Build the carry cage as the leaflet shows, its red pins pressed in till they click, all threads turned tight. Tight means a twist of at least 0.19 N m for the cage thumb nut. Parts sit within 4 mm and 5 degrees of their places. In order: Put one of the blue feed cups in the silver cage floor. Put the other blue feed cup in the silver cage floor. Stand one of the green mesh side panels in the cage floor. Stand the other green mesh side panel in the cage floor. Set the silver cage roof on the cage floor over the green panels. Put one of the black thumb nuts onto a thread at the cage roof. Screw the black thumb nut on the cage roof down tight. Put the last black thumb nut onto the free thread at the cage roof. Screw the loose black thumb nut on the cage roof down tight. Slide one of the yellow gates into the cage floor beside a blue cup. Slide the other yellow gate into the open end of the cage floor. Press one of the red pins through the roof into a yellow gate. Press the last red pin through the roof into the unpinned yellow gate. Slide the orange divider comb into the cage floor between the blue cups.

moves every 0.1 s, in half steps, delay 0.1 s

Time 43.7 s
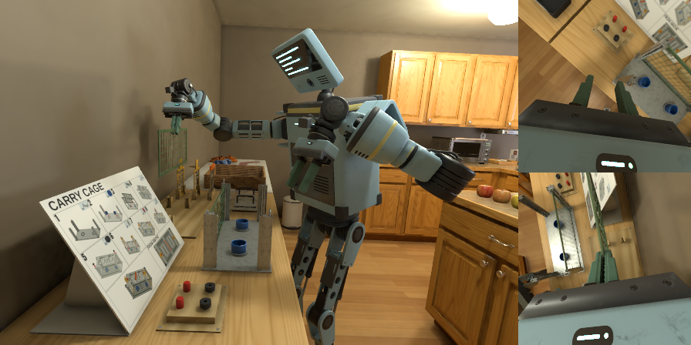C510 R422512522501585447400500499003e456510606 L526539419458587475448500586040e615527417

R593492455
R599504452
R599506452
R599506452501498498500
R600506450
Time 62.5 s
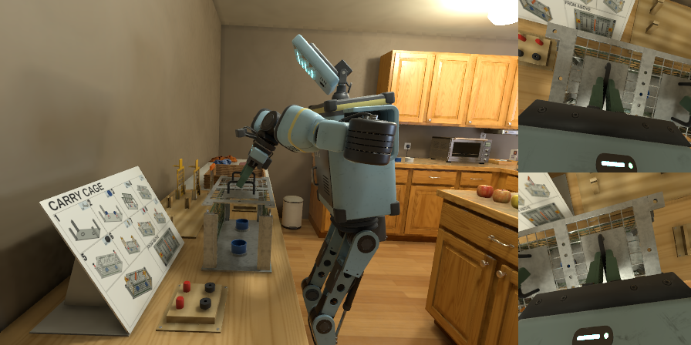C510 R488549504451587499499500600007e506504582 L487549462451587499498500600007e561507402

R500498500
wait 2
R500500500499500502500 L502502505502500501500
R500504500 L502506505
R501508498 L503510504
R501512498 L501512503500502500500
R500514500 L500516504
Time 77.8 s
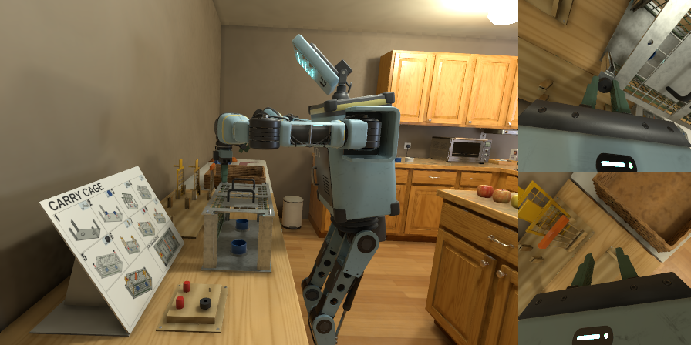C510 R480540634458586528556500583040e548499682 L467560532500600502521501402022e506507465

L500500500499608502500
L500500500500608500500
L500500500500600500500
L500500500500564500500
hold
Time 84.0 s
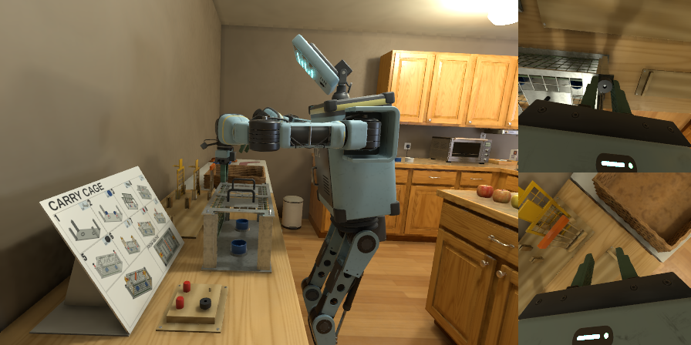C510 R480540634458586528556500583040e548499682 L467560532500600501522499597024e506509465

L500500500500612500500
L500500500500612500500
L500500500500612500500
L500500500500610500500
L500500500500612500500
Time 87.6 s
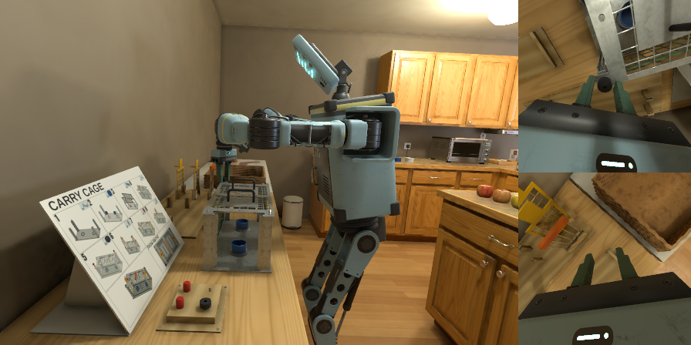C510 R480540634458586528556500583040e548499682 L467560532500600501457501410035e506507466

L498500499500390500500e500494500
L500500500500388500500
L500498500500388500500
L501500498501388498500
L501500498502390501500
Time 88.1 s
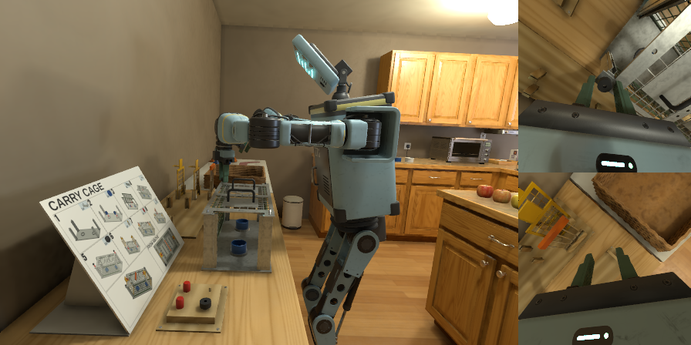C510 R480540634458586528556500583040e548499682 L467560532500600501555501417035e506507466

L501500498500390500500
L502500501500390500500
L502500501500390500500
L502500501500390500500
L500500500500388500500
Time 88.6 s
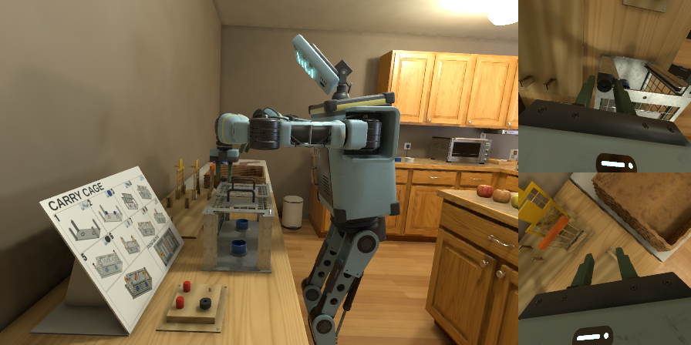C510 R480540634458586528556500583040e548499682 L467560531500600501600500504035e506508465

L500500500500388500500
L500500500500390500500
L500500500500390500500
L500500500500390500500e500496500
L501500503500390500500
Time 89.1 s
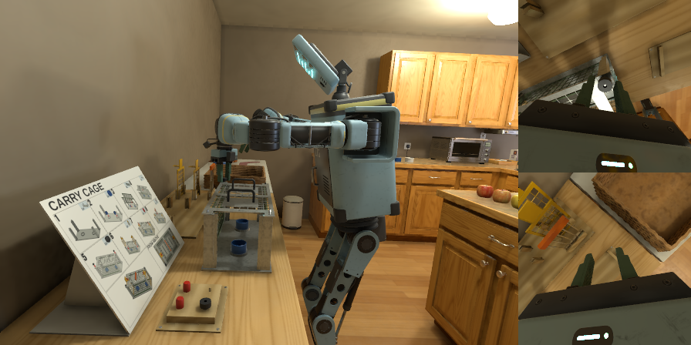C510 R480540634458586528556500583040e548499682 L467560531500600501548499587035e506509465

L501500503500390500500
L500500500500388500500
L500500500500388500500
L500500500500388500500
L499500502500390500500
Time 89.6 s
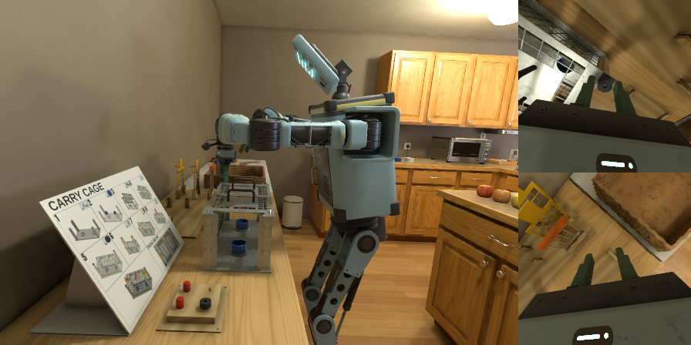C510 R480540634458586528556500583040e548499682 L467560532500600501460499591035e506509465

L499500502500390500500
L499500502501390498500
L498500499501388498500
L498500499500414500500
L500500500500456500500
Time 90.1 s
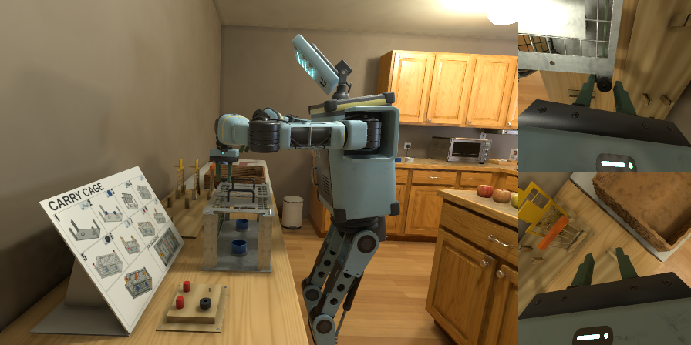C510 R480540634458586528556500583040e548499682 L467560532500600501400500503035e506510466

hold
hold
L500500500500502500465
hold
hold
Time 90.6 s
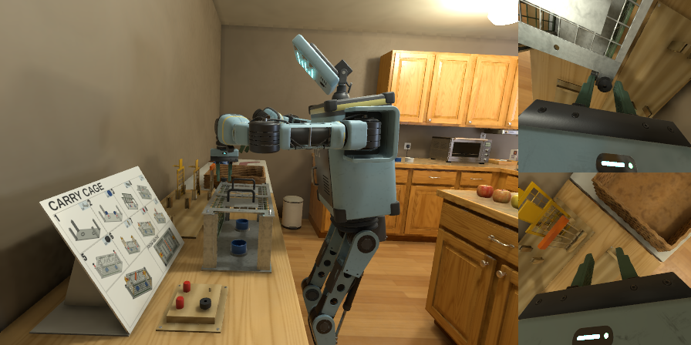C510 R480540634458586528556500583040e548499682 L467560532500600502401501484029e506510466

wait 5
L500502500
hold
hold
L500502500500546500500
L500502500499590502500
L500502500499608502500
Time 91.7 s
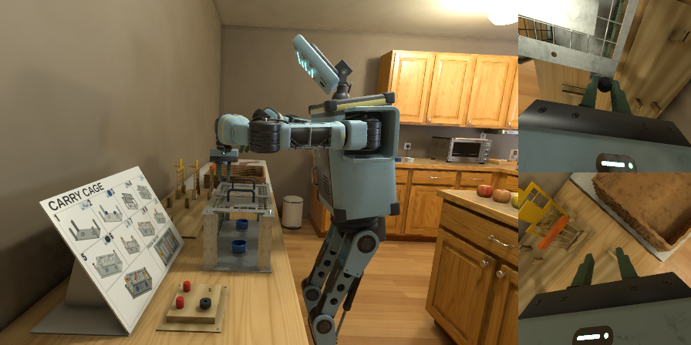C510 R480540634458586528556500583040e548499682 L467560532500600501400500506024e506510466

L501502498500612500500
L501502498500612500500
L501502498500612500500
L500502500500612500500
L500502500500610500500
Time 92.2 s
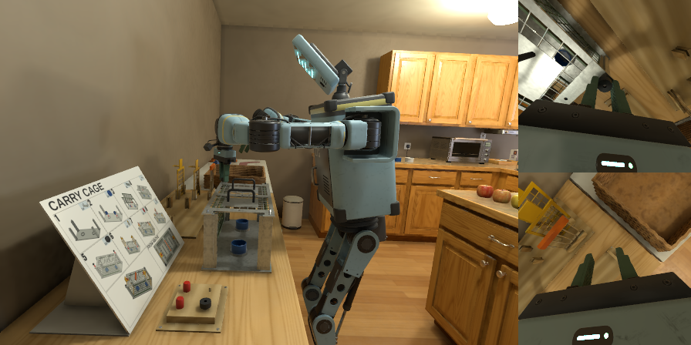C510 R480540634458586528556500583040e548499682 L467560532500600501453499588024e506509466

L500502500500610500500
L500502500502612501500
L500502500502612501500
L500502500500612500500
L500502500500612500500
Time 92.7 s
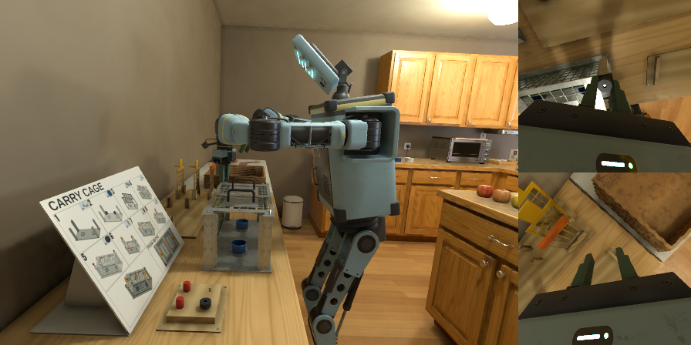C510 R480540634458586528556500583040e548499682 L467560532500600501550499586024e506509465

L500502500500612500500
L500502500500610500500
L500500500500610500500
L500500500500612500500
L500500500500612500500
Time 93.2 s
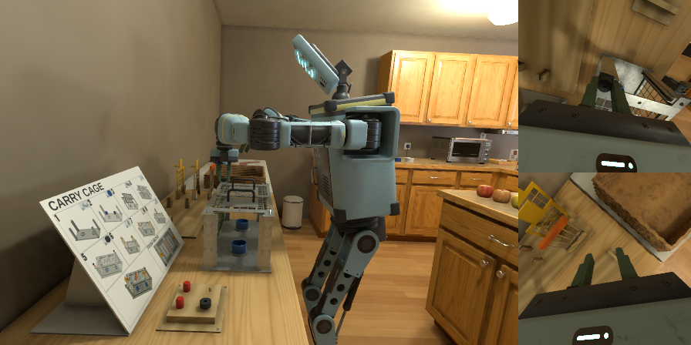C510 R480540634458586528556500583040e548499682 L467560531500600501600500501024e506508465

L500500500500610500500
L500500500500610500500
L500500500500610500500
L500500500500610500500
L500500500500610500500
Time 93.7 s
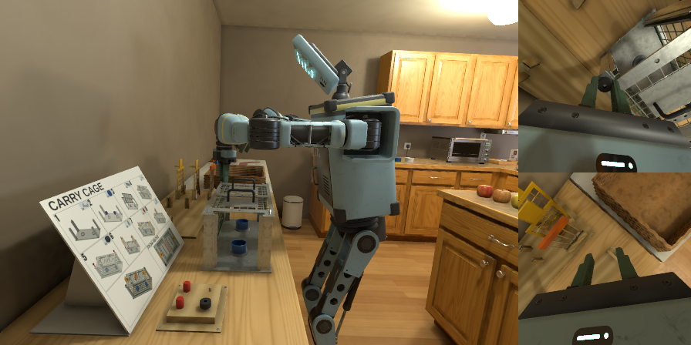C510 R480540634458586528556500583040e548499682 L467560532500600501553501415024e506508465

L500500500500610500500
L502500501500612500500
L502500501500612500500
L502500501500610500500
L502500501500602500500
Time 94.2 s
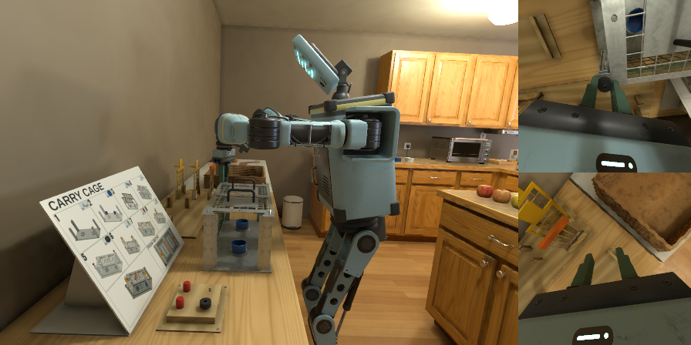C510 R480540634458586528556500583040e548499682 L467560532500600501455501411024e506507466

R500500500 L500500500500566500500
hold
L500500500500504500500
hold
hold
L500500500500500500511
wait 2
